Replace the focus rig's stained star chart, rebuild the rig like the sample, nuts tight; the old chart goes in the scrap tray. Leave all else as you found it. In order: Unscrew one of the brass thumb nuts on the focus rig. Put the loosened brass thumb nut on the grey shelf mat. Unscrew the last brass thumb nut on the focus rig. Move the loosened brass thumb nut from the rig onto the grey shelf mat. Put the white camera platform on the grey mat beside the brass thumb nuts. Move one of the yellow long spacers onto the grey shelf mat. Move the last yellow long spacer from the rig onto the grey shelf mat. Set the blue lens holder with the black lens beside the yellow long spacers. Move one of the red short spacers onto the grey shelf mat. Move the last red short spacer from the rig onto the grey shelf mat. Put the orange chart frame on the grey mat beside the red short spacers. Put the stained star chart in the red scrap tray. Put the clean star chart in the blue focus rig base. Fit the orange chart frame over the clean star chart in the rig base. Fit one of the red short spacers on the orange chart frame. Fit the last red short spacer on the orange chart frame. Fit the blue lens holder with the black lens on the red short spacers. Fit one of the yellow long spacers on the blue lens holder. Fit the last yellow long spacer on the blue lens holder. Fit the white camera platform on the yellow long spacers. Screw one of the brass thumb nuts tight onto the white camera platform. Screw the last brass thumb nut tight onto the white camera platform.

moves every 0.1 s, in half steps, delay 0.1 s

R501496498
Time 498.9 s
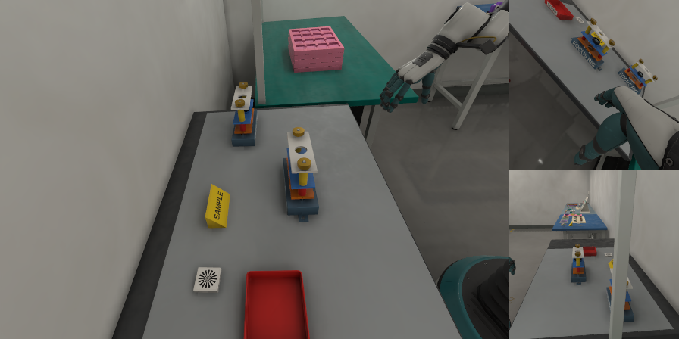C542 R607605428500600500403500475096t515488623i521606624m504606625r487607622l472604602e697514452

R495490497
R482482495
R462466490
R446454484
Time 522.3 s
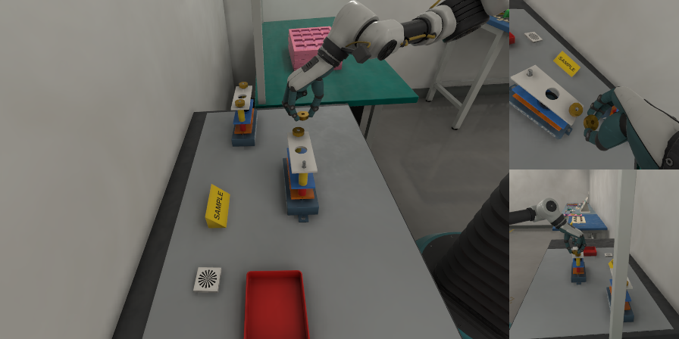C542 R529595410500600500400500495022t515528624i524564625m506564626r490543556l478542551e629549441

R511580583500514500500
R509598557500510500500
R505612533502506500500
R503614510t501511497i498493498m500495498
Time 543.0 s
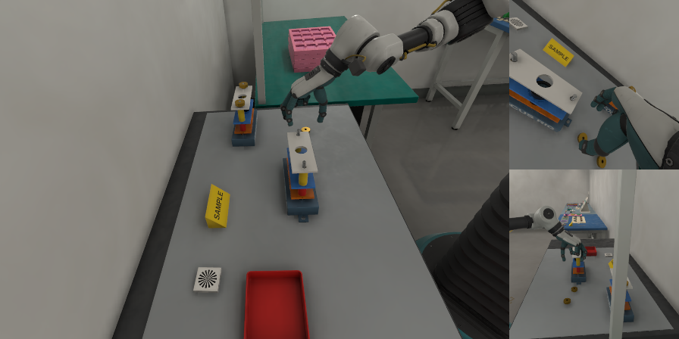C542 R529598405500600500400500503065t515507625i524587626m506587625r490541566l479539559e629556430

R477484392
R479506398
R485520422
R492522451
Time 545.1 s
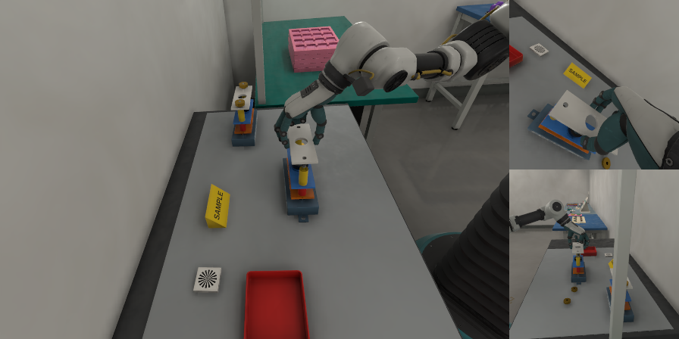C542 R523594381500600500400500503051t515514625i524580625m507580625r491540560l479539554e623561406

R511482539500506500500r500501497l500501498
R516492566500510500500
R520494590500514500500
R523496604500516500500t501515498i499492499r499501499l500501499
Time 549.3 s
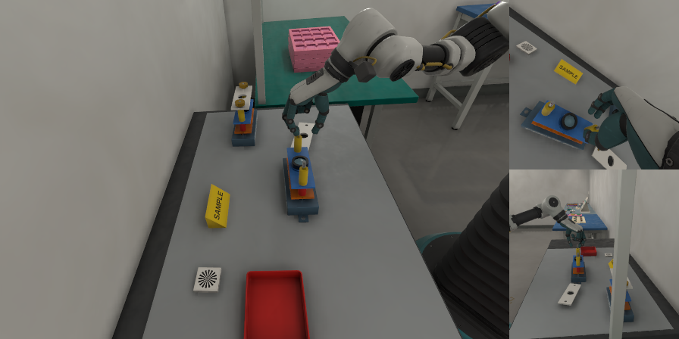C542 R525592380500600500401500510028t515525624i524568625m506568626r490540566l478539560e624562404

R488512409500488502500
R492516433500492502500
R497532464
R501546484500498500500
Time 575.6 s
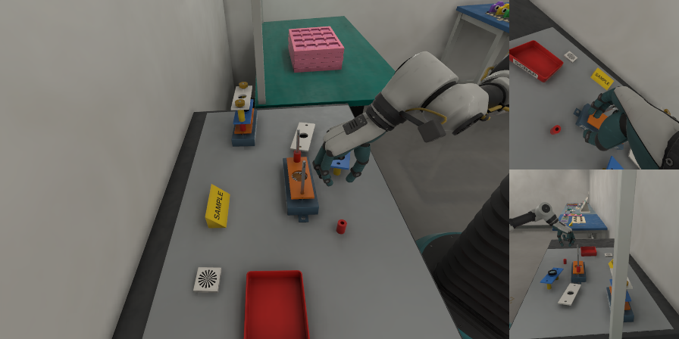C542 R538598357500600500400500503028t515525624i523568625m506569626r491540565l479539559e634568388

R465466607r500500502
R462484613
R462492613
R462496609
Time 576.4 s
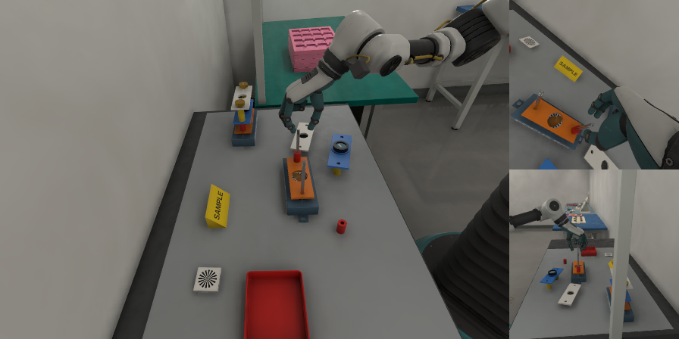C542 R525595395500600500400500503028t515525624i523568625m506569626r491540566l479539559e625558420

R499554510
R504582500
R502592498
R502580498
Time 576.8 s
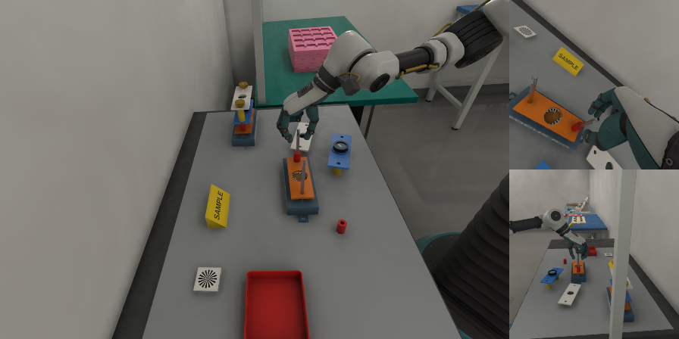C542 R524610397500600500400500503028t515525624i523568625m506569626r491540566l479539559e627561417

R502552498t500506500i500495500m500493500
R502526498t500503500i500498501m500498500
R502508498t501507499i500498500m500497499r500500498l500500499
Rt500505500i500495500m500494500r499500500l500500501
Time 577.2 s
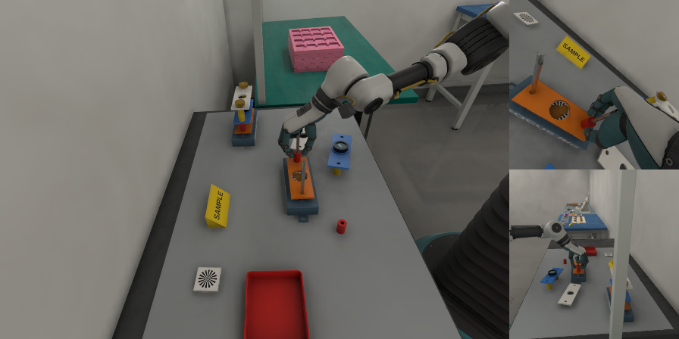C542 R524618396500600500400500503021t515529624i524565626m506565625r491540566l479539559e627562413

Rt500504500i500494500m500495500l500500501
Rt500498500m500495500r500500501l500500501
Rt500501500i500499500m500499500
Rt500506498i500498499m500497499r500500499l500500499
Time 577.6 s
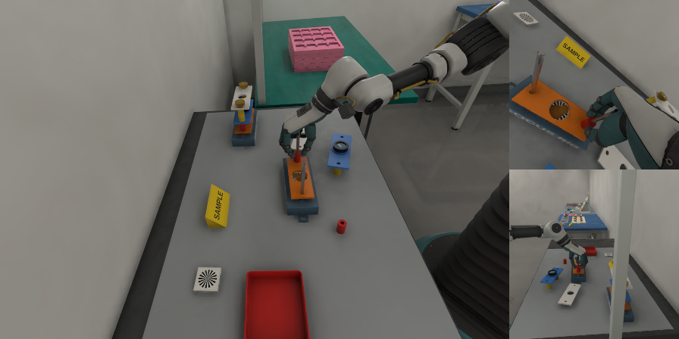C542 R524617396500600500400500503016t515530625i524560626m506560626r490540566l478539560e627562413

Rt501512497i499497498m500497498r500500497l501500497
Rt501513496i499495498m500495497
R502486500r500500497l501501497
R502464498r500500497l501501497
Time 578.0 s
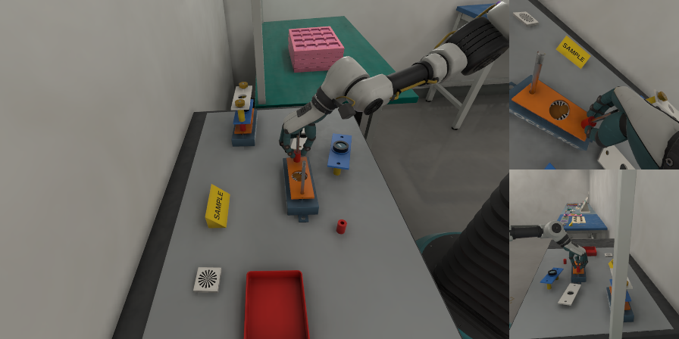C542 R524617396500600500400500503013t515533624i523561625m507560625r490540563l479539557e627562414

R502438500t501511497r500500497
R502416500r500500497l500500498
R502402500r500500497l500500498
R502398498
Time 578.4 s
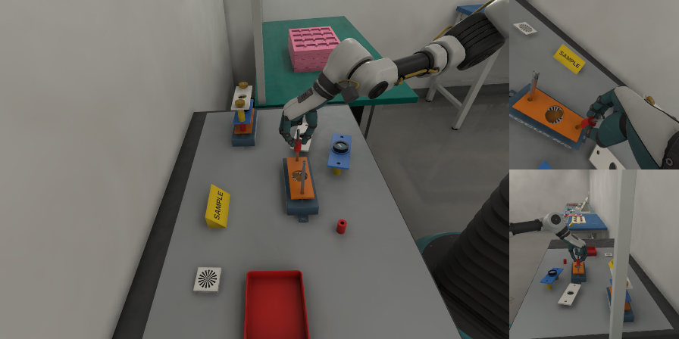C542 R524603396500600500400500503013t515533624i524561625m507560625r490540560l479540554e626560419

R502406498r500501497l500501498
R502422498
R506448495
R511474487r499501499l500501499
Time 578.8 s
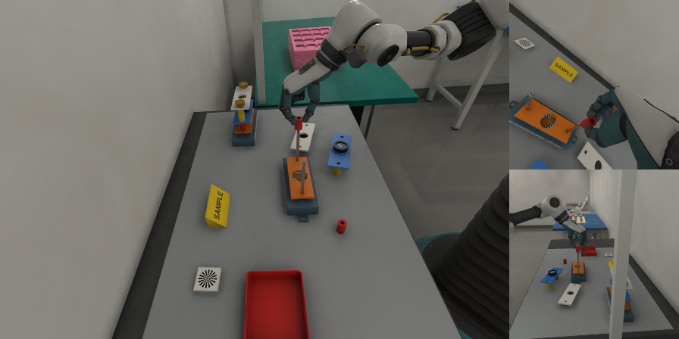C542 R524589396500600500400500503013t515533624i524561625m507560625r490541557l479541552e624556423

R524498472
R540520455
R553538438r500501499
R565548425
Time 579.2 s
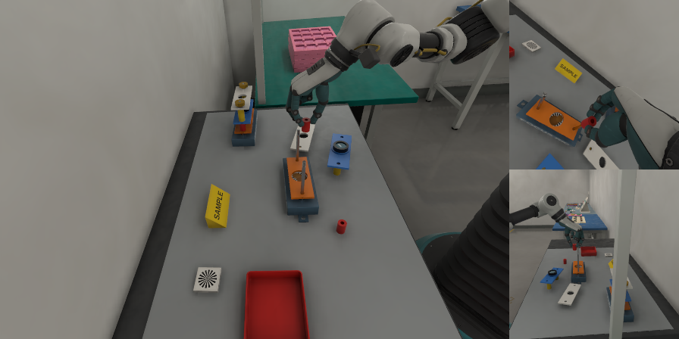C542 R531592389500600500400500503013t515533624i524561625m507560625r490542557l478542552e628561419

R569558420
R569564420
R563574425
R556584435
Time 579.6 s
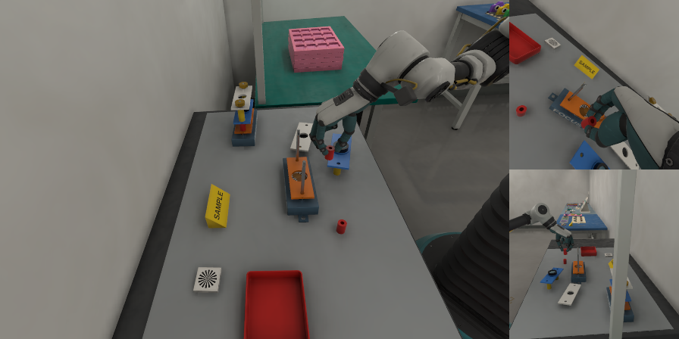C542 R543604374500600500400500503013t515533624i524561625m507560625r490542556l478542551e640571406

R544596450
R533602465
R520590480
R511566489
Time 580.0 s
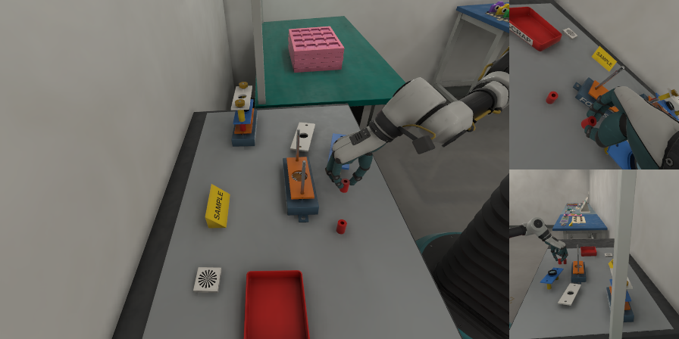C542 R550623366500600500400500503013t515533624i524561625m507560625r490542556l478542551e648575397

R504538496
R502516498
hold
hold
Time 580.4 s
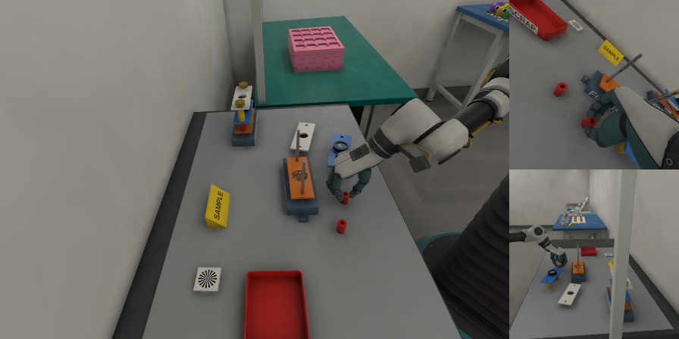C542 R550629366500600500400500503013t515533624i524561625m507560625r490542556l478542551e649575396

hold
Rt500505498i500497499m500498499
R500498500t500501500i500499500m500499500
Rt500498500i500502500m500502500
Rt500496500i500505500m500504500
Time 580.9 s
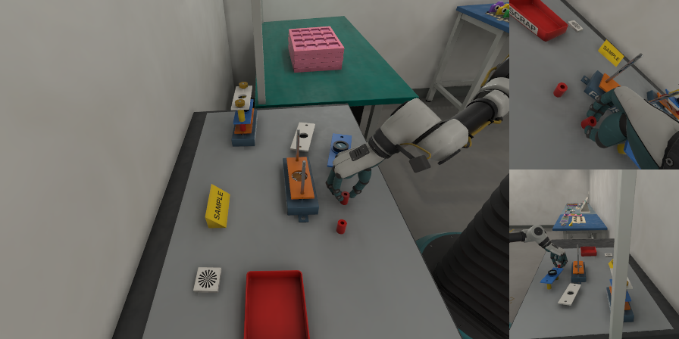C542 R550629366500600500400500503015t515531624i524561625m507561625r490542556l478542551e649575396

Rt500490500i500512500m500512500r500499502l500499502
R502494500t500477500i500522500m500523500r500497503l500498504
R502480500t500478500i500521500m500522500r500499506l500499503
R502464500t500485500r500499504l501498503
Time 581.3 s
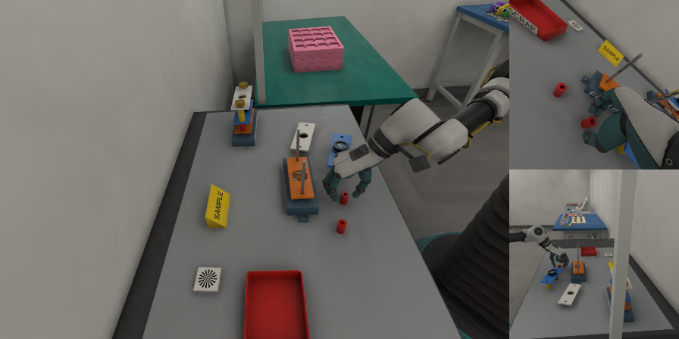C542 R550628366500600500400500503053t515513624i524581626m507581625r490540560l478540554e649575397

R499458508r500500503l501498503
R498462522r500500502
R494466544r500500502l500500502
R485468559r500500502
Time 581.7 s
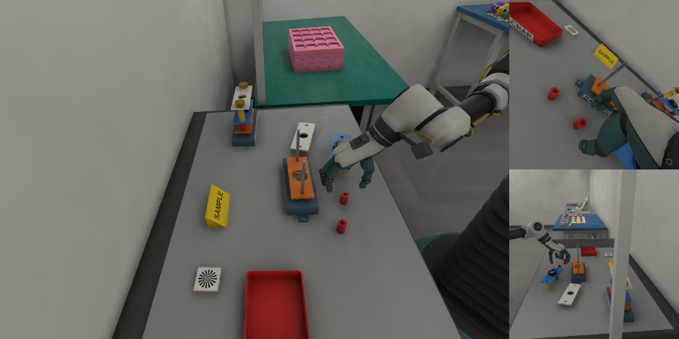C542 R549621370500600500400500503065t515507624i524587625m507587625r490540563l479538557e648574402

R467472557r500500502l501500501
R444478541r500500502l501500502
R422486519
R409492502l500501501
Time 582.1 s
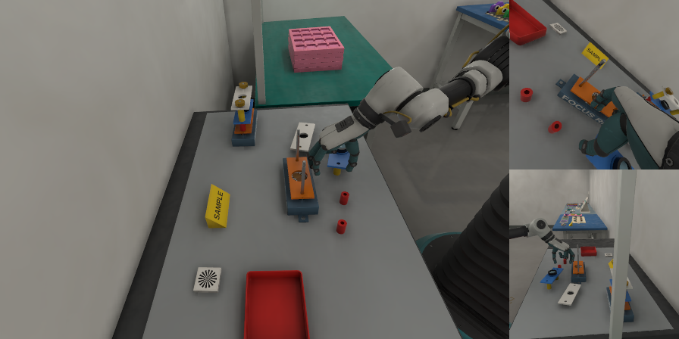C542 R540617379500600500400500503065t515507624i524587625m507587625r490540566l479538559e639570407

R414496497500502500500
R426498496
R452510498
R474522498
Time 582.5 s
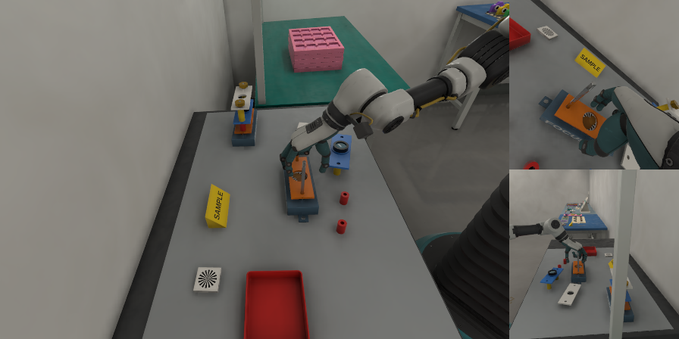C542 R525618378501600500400501504065t515507624i524587625m507587625r490540566l479539560e627564399

R492532499
R498528500t500505500i500495500m499494500
R504520498m499490500
R504508498t500505500i500495500m500495500
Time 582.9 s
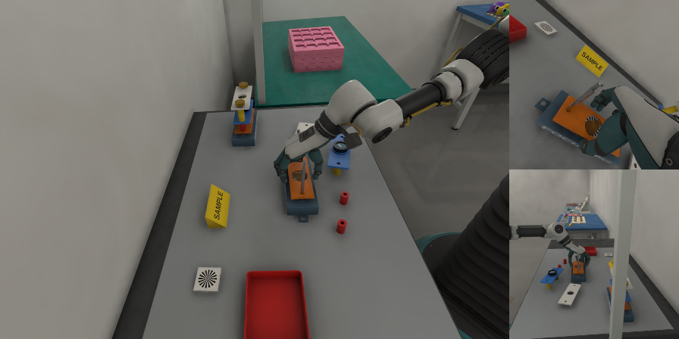C542 R523624378500600500400500504058t515510624i524583625m506582625r490540566l479539560e625563396

Rt500504500i500495500m500495500
Rt500499500i500495500m500501500
Rt500504500i500498500m500497500
Rt500510499i499497500m500495499r500500498l500500498
Rt501515499i499495500m500492499r500500497l501500497
hold
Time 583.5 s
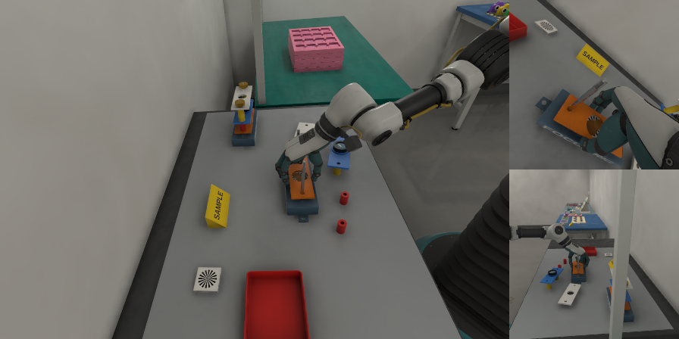C542 R523624378500600500400500504052t515512624i524580625m506580625r490540565l479539559e625563396

Rt501515498i500492499m500491498r500500497l501501497
R502488500r500500497
R500472500l500500498
R500448500r500500497l500500498
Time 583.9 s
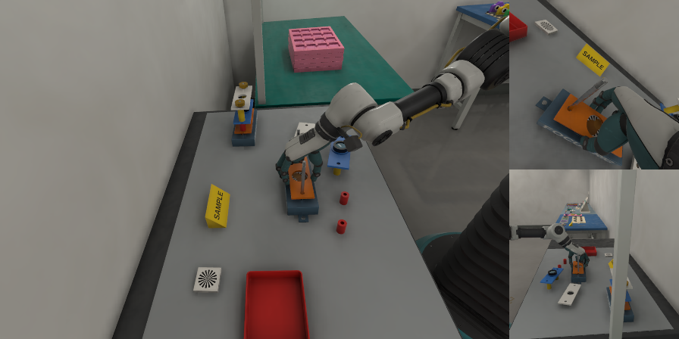C542 R523624378500600500400500504051t515513624i524579625m506579625r490540561l479540555e625564397

R502426500
R504414500r500501497l500501498
R502408500
R502410498
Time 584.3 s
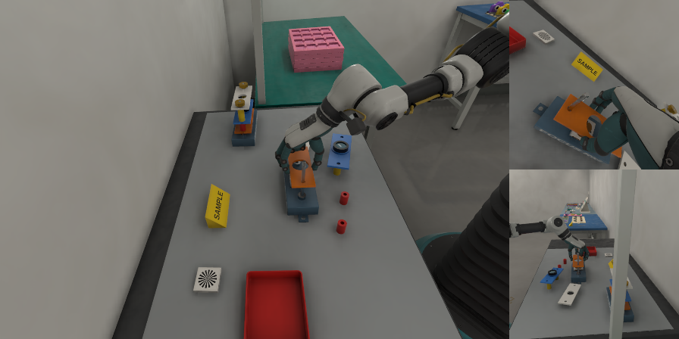C542 R523610378500600500400500504051t515513624i524579625m506579625r490540558l479540553e625563401

R500410498r500501499l500501498
R502420496
R506432495
R517448483500506500500r499501499
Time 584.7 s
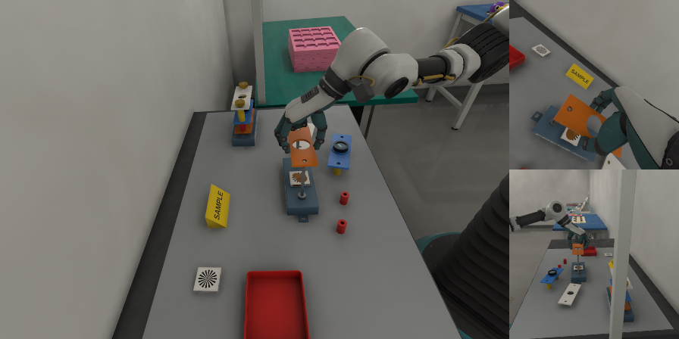C542 R523595378500600500400500504051t515513624i524579625m506579625r490541557l478541551e623561403

R535464463500512500500
R553484438500518500500
R567506423500524500500
R569536422500526500500
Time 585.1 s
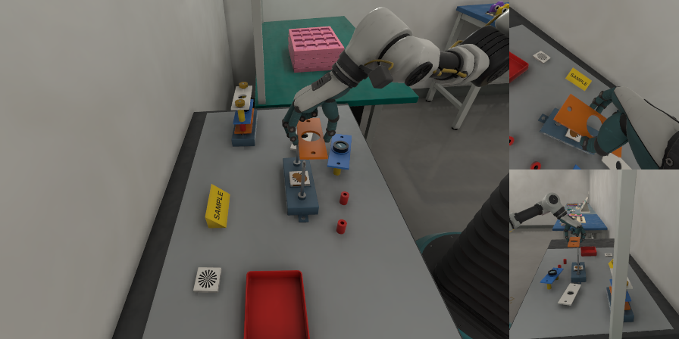C542 R530589370500600500401500513051t515513624i524579625m506579625r490542556l478542551e628565394

R562568431500522500500
R551590442500518500500
R546602452500516498500
R537604461500514500500
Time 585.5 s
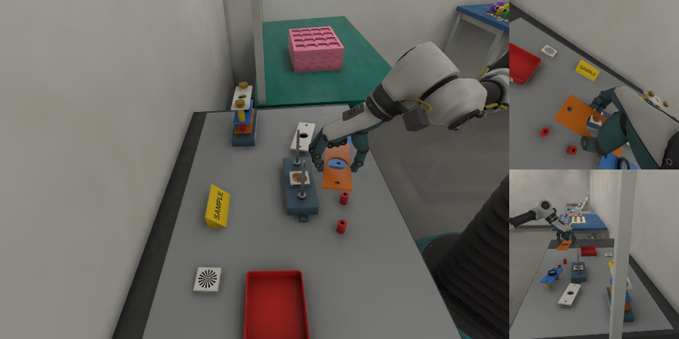C542 R541603357500600500404500527051t515513624i524579625m506579625r490542556l478542551e639570382

R524606474
R513592487500504500500
R506568497
R502538500
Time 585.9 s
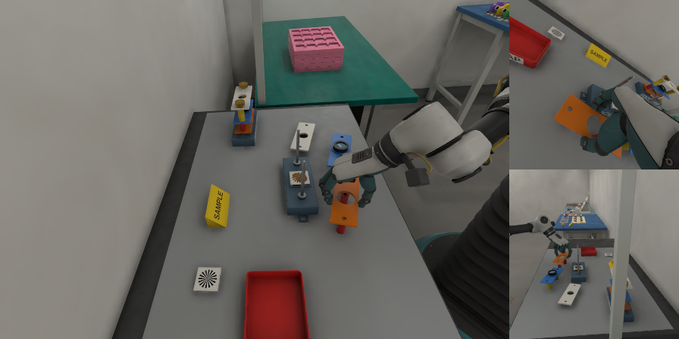C542 R545623353500600500405500532051t515513624i524579625m506579625r490542556l478542551e642570378

hold
hold
hold
hold
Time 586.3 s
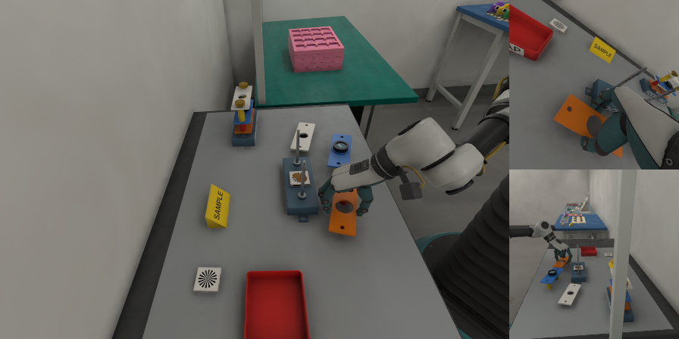C542 R545627353500600500405500532051t515513624i524579625m506579625r490542556l478542551e642570378

R502498500t501508500i500497500m500496500
Rt499500500i500499500m500499500
Rt500498500i500502500m500502500
Rt500496500i500504500m500504500
Rt500496500i500507500m500506500r500499502l500499501
R502494498m500505500r501497503l501497503
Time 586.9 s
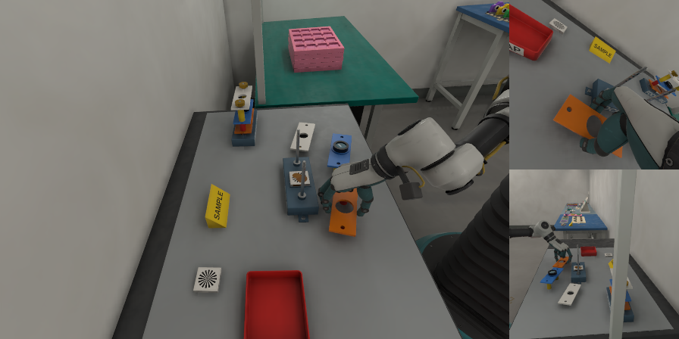C542 R545627353500600500405500532057t515509624i524582625m507582625r490542556l478542551e642570378

R502476498t500499500i500503500r500499506l501498505
R502454500t500502500i500499500m500499500r500499504
R501430506t500502500m500499500r500500504l500500503
R501416516500496500500l500501503
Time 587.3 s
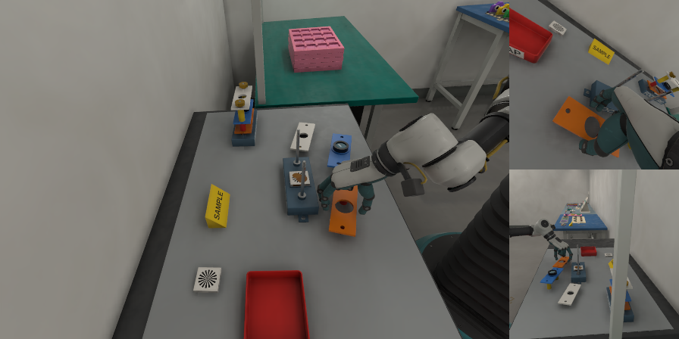C542 R545622353500600500405500532062t515508624i524585625m507585625r490540562l479539556e642571379

R496416542500490500500r500500502
R492428568500484500500r500500502l500500502
R480442589502480500500r500500502
R464454591500476500500r500500502
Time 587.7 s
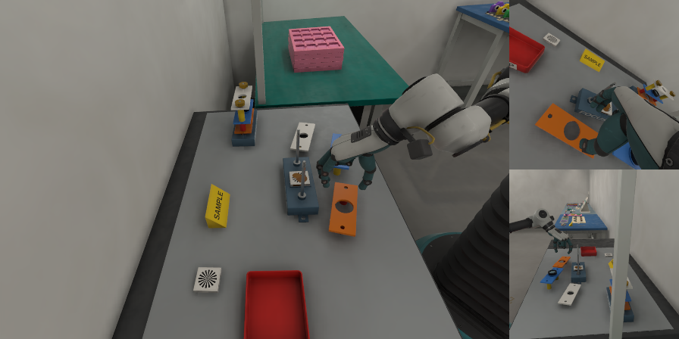C542 R544607362500600500403500525061t515509624i524584625m507585625r490540564l478540558e640571391

R437474579500474500500l501500501
R417498557500476500500
R417530535500480500500
R432552520500484502500
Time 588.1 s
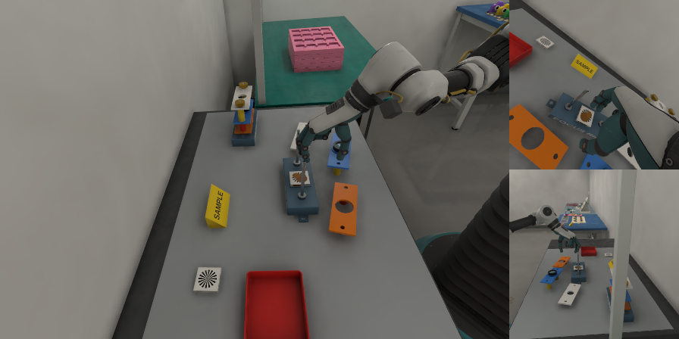C542 R531604376501600500400501509060t515509624i524584625m507585625r490540566l479539559e629566402

R461574511
R484584503
R500574500
R504552498
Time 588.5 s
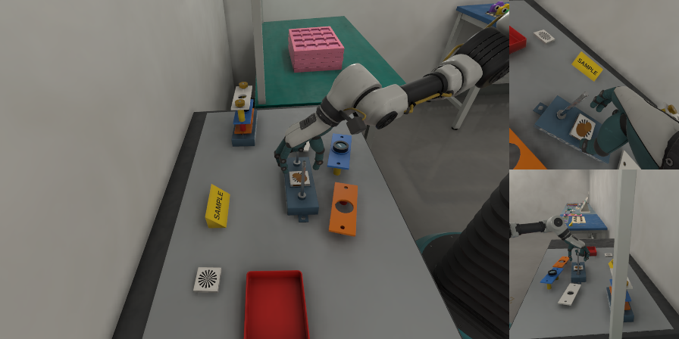C542 R523619378500600500400500504060t515509624i524584625m507585625r490540566l479539559e626564398

R504524498
hold
hold
hold
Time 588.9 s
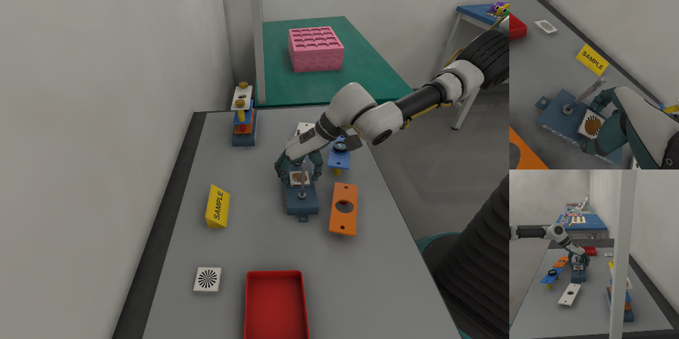C542 R523624378500600500400500504060t515509624i524584625m507585625r490540566l479539559e626564396

hold
R502498500
R502500500
R502502500
R502502498
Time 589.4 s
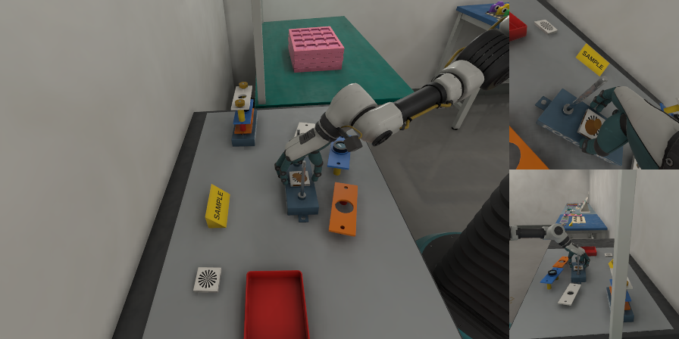C542 R523625378500600500400500504060t515509624i524584625m507585625r490540566l479539559e626564396

R502504498
R502504498
R504506500
R504496500
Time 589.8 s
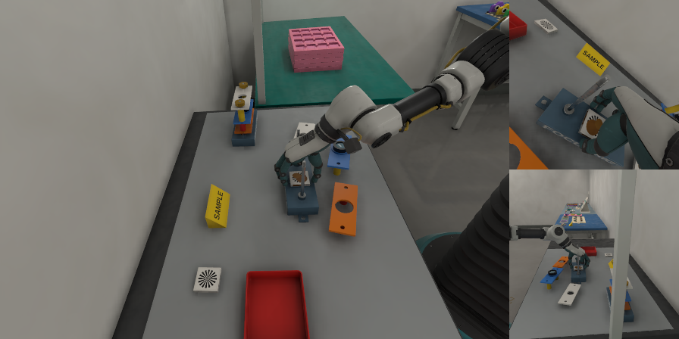C542 R523626378499600500400499504060t515509624i524584625m506584625r490540566l479539559e625563396

Rm500501501
hold
hold
hold
hold
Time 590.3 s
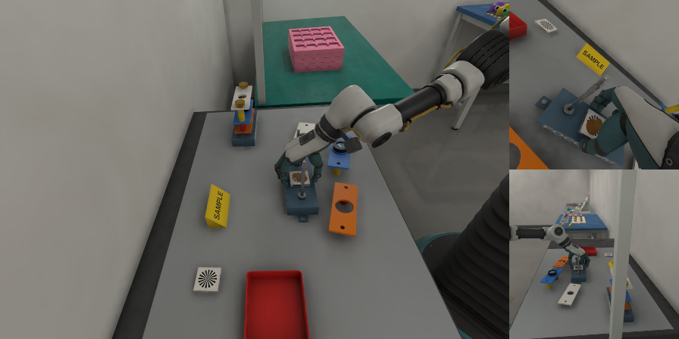C542 R523625378499600500400499504060t515509624i524584625m507584625r490540566l479539559e625564396

R502500500t500509500i500491500m500495500
R502502500t500510500i500490500
Rt500505500i499495500
Rt500504500i499499500m500495500
Rt500504500m500495500
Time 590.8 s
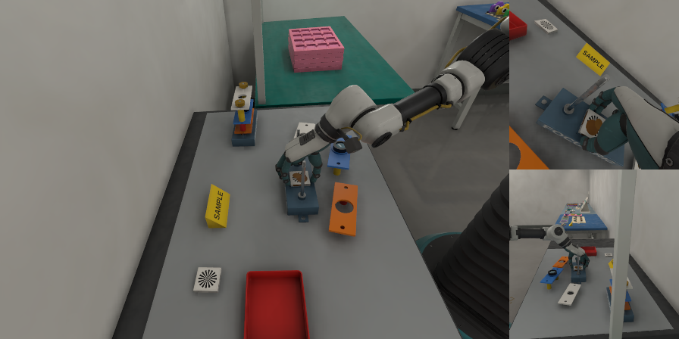C542 R523625378499600500400499504051t515513625i524578626m507580625r490540566l479539559e625563396

Ri500499500m500495500
Rt500505500m499500500
Rm500501500
hold
Rt500502500i500499500m500499500
Rt500506499i500496499m500496499r500501499l500500499
R504492500t500508499r500500497l500500497
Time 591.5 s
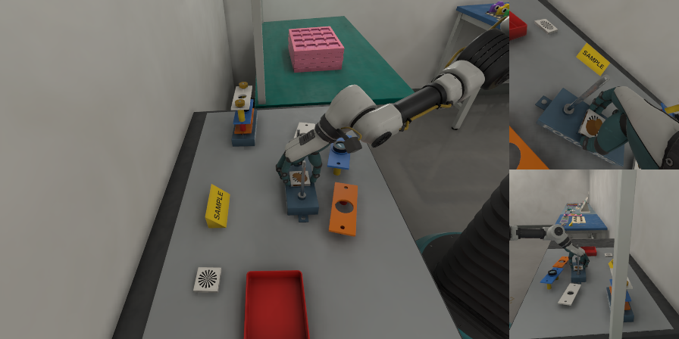C542 R523625378500600500400500504050t515513625i524577625m506578625r490540566l479539559e625563396

R504472500
R504440498500496500500i499495500m500496500r500500497
R502408498500492500500r500500497l500500498
R504392500500482500500r500500497l500501498
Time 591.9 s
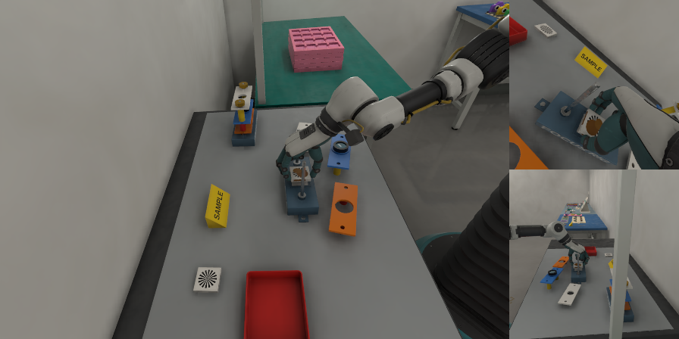C542 R523617378500600500400500502046t515515624i524576625m506576625r490540562l479539556e626564399

R504390502500472500500t501507499r500500497l500501498
R504396502500462500500r500501497l500501498
R502398500500460500500
R504400500500460500500
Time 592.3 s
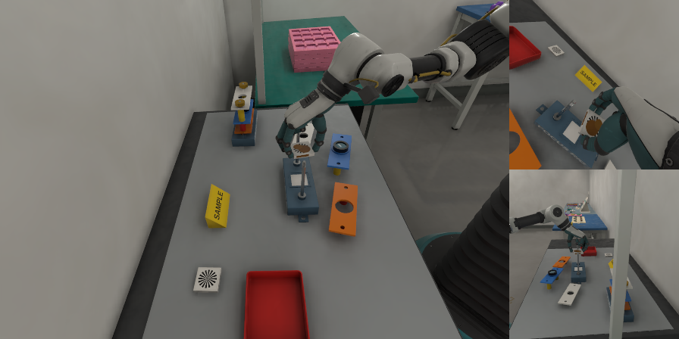C542 R524597379500600500402500480046t515515624i523576626m506576625r490541559l478541554e623561409

R504400500500460500500r499501499l500501499
R504412502500464500500
R504430502500474498500
R504458500500484498500
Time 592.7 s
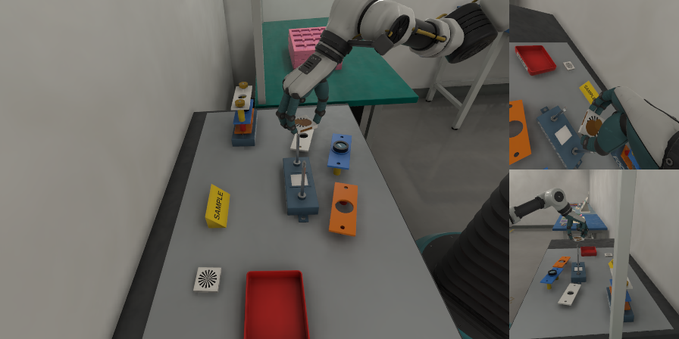C542 R524581379500600500409500458046t515515624i523576626m506576625r490541558l478542553e618554417

hold
R502492498
hold
hold
B501499504
